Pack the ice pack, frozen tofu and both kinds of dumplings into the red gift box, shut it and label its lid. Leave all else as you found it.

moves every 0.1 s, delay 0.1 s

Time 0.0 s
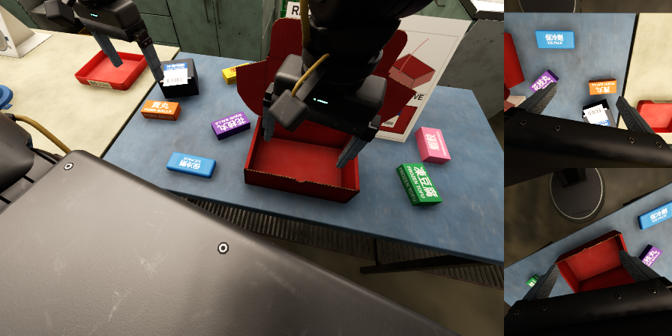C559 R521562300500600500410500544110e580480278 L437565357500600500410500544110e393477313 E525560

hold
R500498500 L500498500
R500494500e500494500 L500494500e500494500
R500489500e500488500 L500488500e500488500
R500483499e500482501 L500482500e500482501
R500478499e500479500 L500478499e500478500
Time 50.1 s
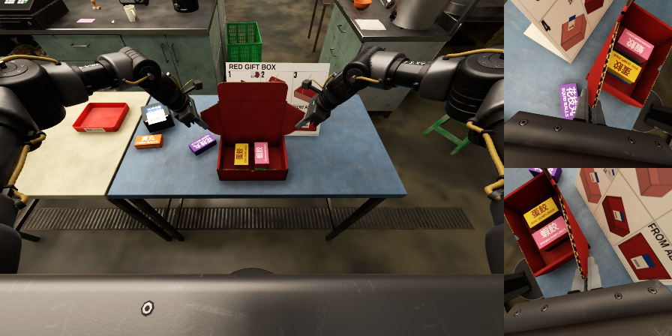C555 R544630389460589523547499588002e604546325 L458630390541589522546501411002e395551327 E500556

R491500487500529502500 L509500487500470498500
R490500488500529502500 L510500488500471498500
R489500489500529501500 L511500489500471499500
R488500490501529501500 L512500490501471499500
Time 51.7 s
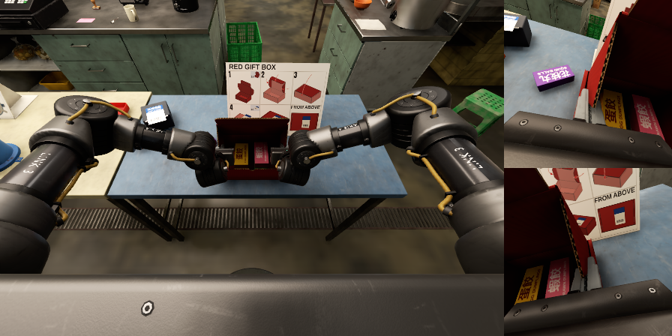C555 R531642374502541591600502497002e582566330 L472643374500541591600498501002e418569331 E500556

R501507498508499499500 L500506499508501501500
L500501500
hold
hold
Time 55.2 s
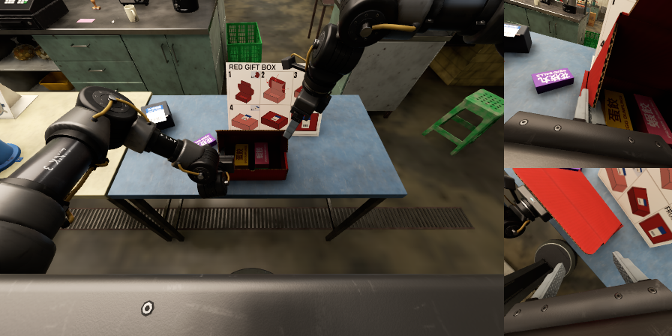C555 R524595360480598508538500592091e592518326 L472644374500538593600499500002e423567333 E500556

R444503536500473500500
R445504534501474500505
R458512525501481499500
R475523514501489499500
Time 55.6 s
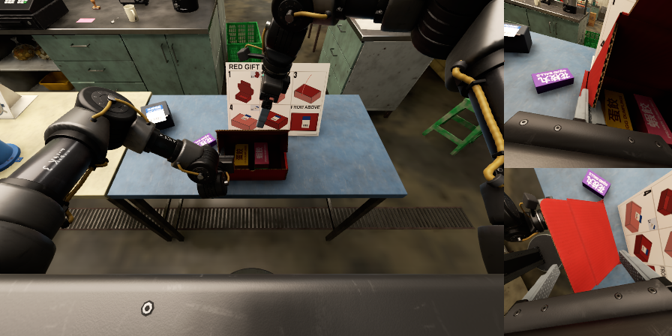C555 R504597373479598501505500600110e564519330 L472644374500538593600499500002e423568332 E500556

R490531500501495500500
R498532491
R501533485
R501535486
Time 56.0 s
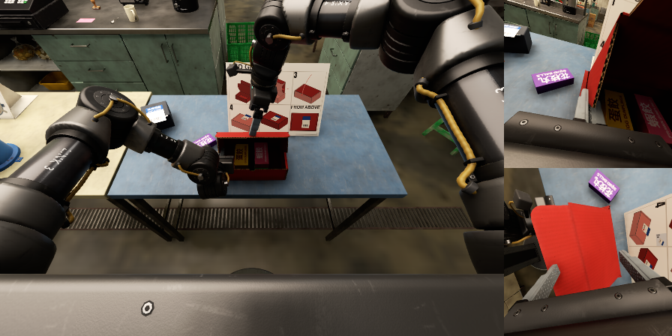C555 R501609371479598500500500600110e562526332 L471644374500537593600499500002e424568333 E500556

R501538493
R501538502
R501534512
R501529520
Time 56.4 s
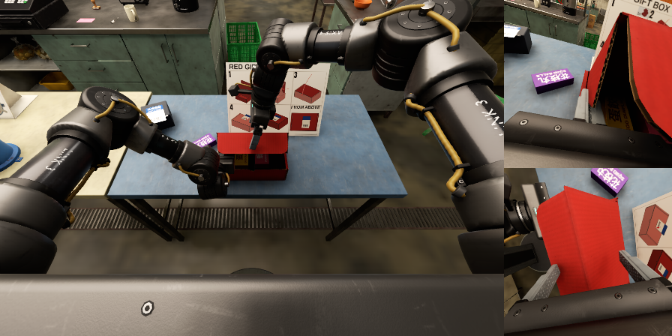C555 R501622371479598500500500600110e561535334 L471644374500537593600499500002e424567333 E500556

R501523516499500500500
R500520505498501500500
R500516494497501500500
R501514488497500500500
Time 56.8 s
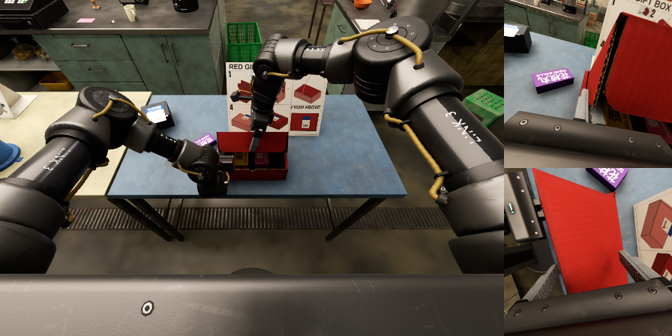C555 R501630374479598496501505600110e557541334 L472644374500537593600499500002e424567333 E500556

R501509490498500500500
hold
hold
L500500500501500500518
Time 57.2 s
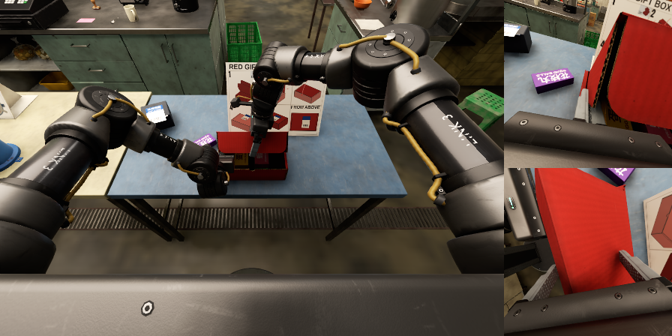C555 R501632371479598494501506600110e557542334 L471644374500538593600499500002e423567333 E500556

hold
hold
hold
hold
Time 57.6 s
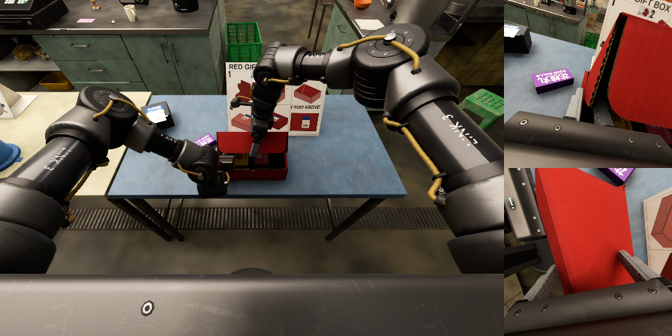C555 R501632371479598494501506600110e557542334 L471644374500537593600499500020e424567333 E500556

L500499493
L500497484
L500495473
L500493465
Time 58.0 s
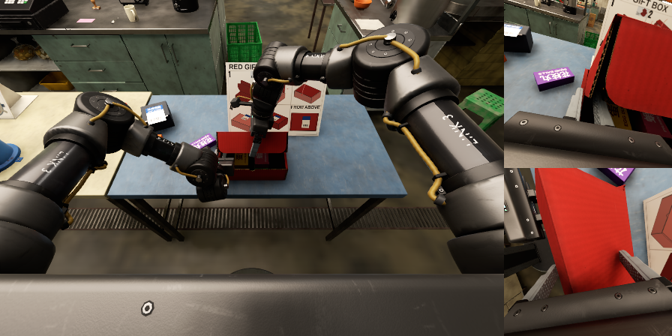C555 R501632371479598494501506600110e557542334 L471642369500537593600499500020e418572331 E500556

L500493464
L499493470
R500504498502500500500 L495495483499498497500
R500507496506500500497 L489498496497496494500
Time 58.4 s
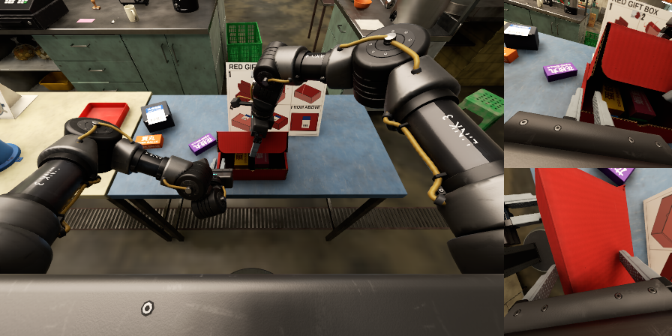C555 R501632371479598495501505600110e558542334 L471640357500538593600498501020e410582325 E500556

R499510494509500500500 L474499507494492487500
R499512493511500500500 L460498514492489480500
R499513493511500500500 L448498518489485474500
R499514493510500500490 L444498520487484471500
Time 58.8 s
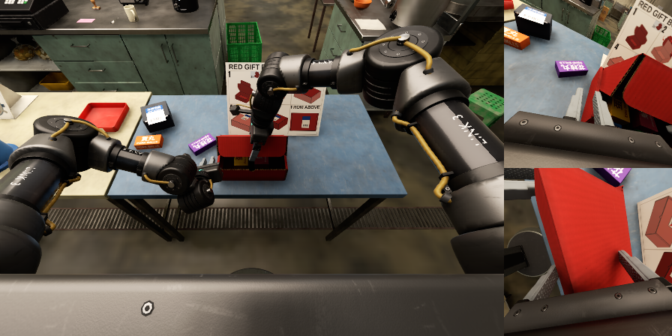C555 R501636369480597510501490599108e564543334 L456639362497548588595475517020e396573324 E500556

R499515493506500500500 L443499521487483470500e462430494
R500518492 L445499524487482471503e448457476
R500518493493499500500 L449502528493480472500e439502459
R500517493487499500500 L452502533503478475505e455520463
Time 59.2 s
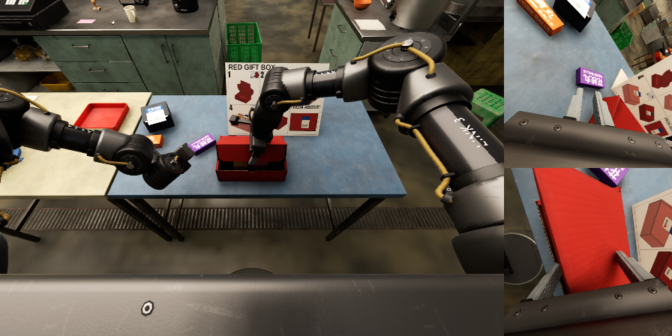C555 R500639368480596518501482598099e565546335 L435639372499562579571445544023e377556317 E500556

R500514495487500500500 L454504538511475478500e477522477
R500509498 L459504542514473479500e494521490
L462505542514473480500e502522496
R501505500496499500500 L461505542514472480504e506525498
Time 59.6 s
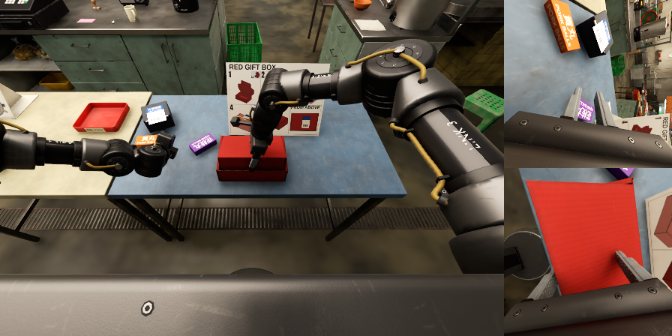C555 R500642367479597510501491600098e564548335 L419640387487551585532421552025e372565311 E500556

L461506541514473480500e509526500
R500505501497500500500 L470506530511480485500
L486504515505490493500
hold
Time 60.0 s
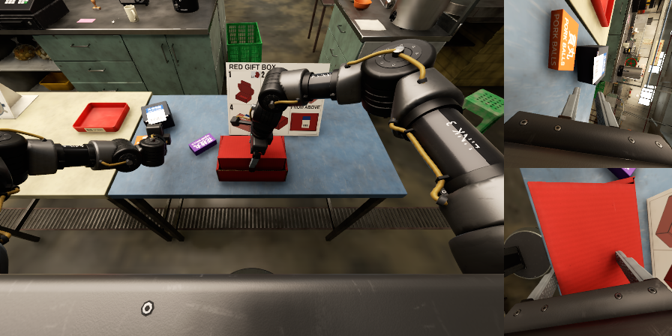C555 R501642367479597508501492600098e564548335 L407642399473543586501411545029e375572310 E500556

hold
L500502500
L500502501500500500500
hold
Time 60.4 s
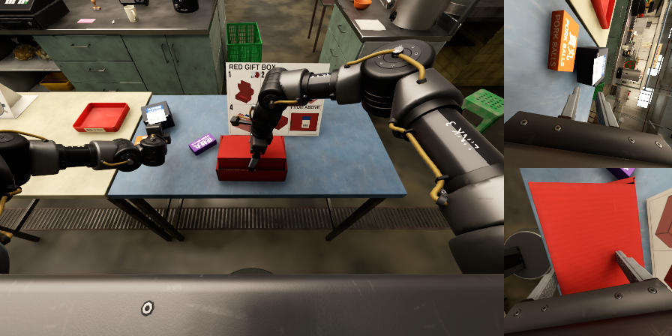C555 R501642367479597508501492600099e564548335 L407642399473543586501411545029e375572311 E500556

hold
R500501501500500500500
hold
hold
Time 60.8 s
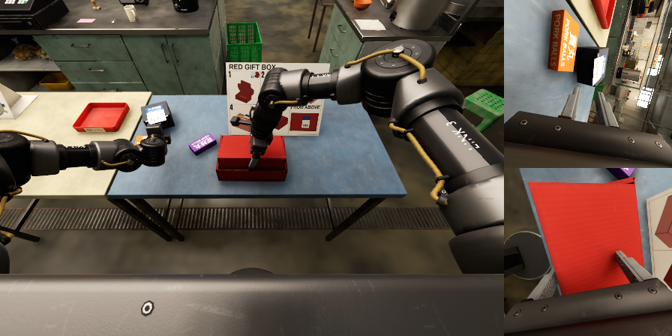C555 R500642366479597509501491600098e564547334 L407642398473543586501411545029e375572310 E500556

hold
hold
R501504501498500500500 L488503514504492494500
R501506502496500500500 L478505525507485488500
R501507502 L481506521506487490500
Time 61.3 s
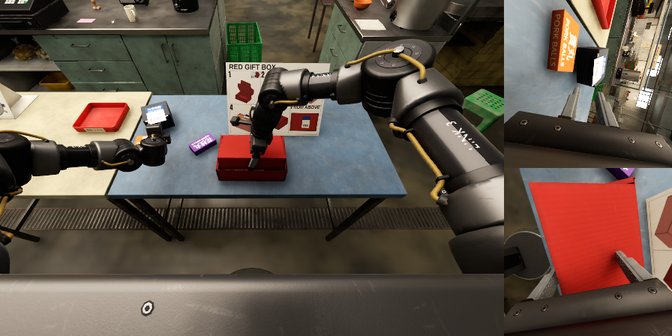C555 R500642367479597508501492600098e564548335 L404642402469542586493409542029e377576311 E500556

hold
hold
L500501501
hold
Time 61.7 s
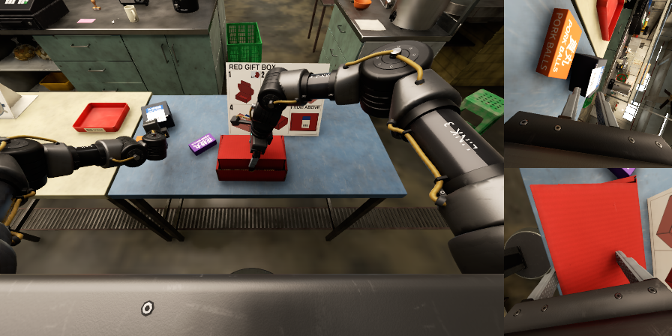C555 R500642367479598507501493600098e563548335 L401643406465541584484409537029e378578311 E500556

R501505500497500500510 L498502504
R500506497495500500500 L497505508
R500508496491500500512 L495508515
R500510497487500500500 L492511522
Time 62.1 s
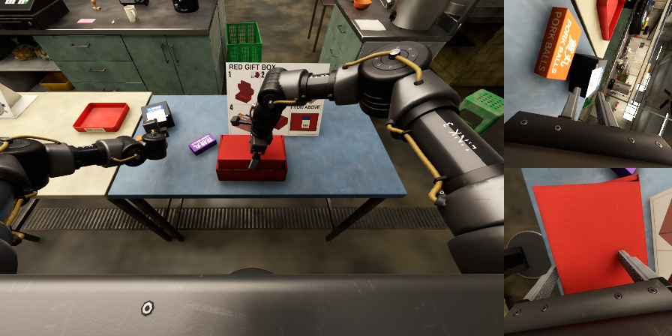C555 R500643366479598503501497600110e562549335 L400645408465541584484409537029e380579312 E500556

R500510498485500500500 L490510524
R500510499486500500500 L491507523
R500507500489500500500 L492504520
L494502516
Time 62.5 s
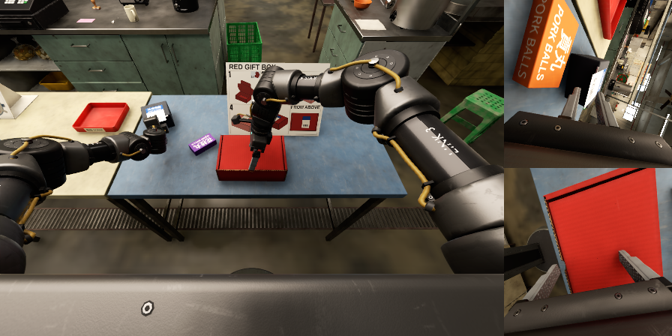C555 R500645366479597487501514599110e555552334 L396647417465540584484409537029e386582314 E500556

L495501511500500500471
R500507499 L498498506
R500503498 L500496503
R500496497 L500495502
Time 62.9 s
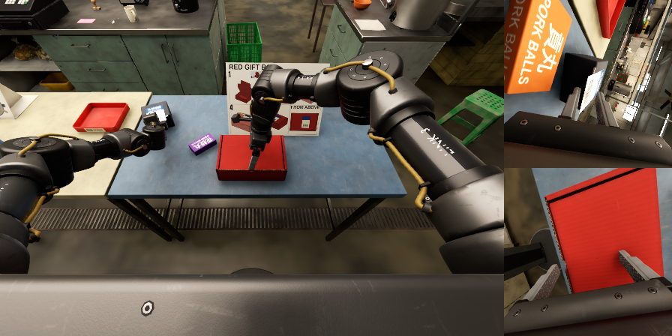C555 R500645366479597486501514599110e555552334 L395646420465540585484409537029e387582315 E500556

R501483496 L499493501
R502468494 L500488499
R505464497501500500484 L501480497e491486500
R510475502504500499500 L502472496
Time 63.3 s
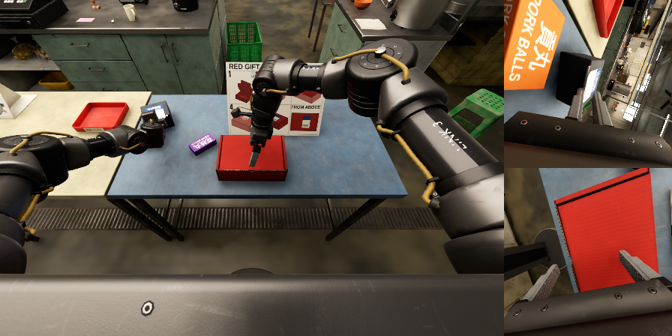C555 R501635364479597486501515599110e559545334 L396642419465541584484409537002e385579314 E500556

R516488510507500498464 L502466496
R519496516509500498500 L502462495
R521499519510500498465 L502467495
R522500519511500498500 L502474496
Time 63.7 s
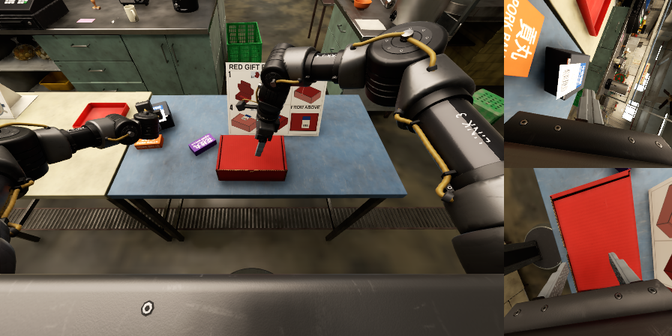C555 R508632369482598497502504600060e565541334 L396629418465540584484409537000e378572312 E500556

R522500519511500498473 L502485497
R522500519511500498500 L501493499
R522500519510500499473 L500498500
R522500520511500499500
